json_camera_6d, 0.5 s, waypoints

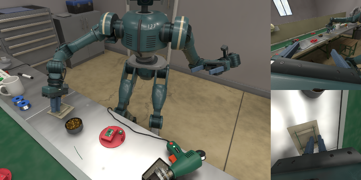R -394 95 773, -12 96 24, -40 17 -90, 14. L 326 -93 764, -91 30 -28, -34 -18 92, 110. Base. Camera 1310, 0 -80 -59
{"right": {"position": [-0.394, 0.095, 0.773], "rotation": [0.908, 0.201, -0.369, -0.403, 0.172, -0.899], "gripper": 0.014}, "left": {"position": [0.326, -0.093, 0.764], "rotation": [-0.222, -0.938, -0.267, -0.345, -0.181, 0.921], "gripper": 0.110}, "base": [0.000, 0.000, 0.000]}

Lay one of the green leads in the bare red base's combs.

{"right": {"position": [-0.394, 0.095, 0.773], "rotation": [0.907, 0.201, -0.369, -0.403, 0.172, -0.899], "gripper": 0.000}, "left": {"position": [0.326, -0.093, 0.764], "rotation": [-0.222, -0.938, -0.267, -0.345, -0.181, 0.921], "gripper": 0.110}, "base": [0.000, 0.000, 0.000]}
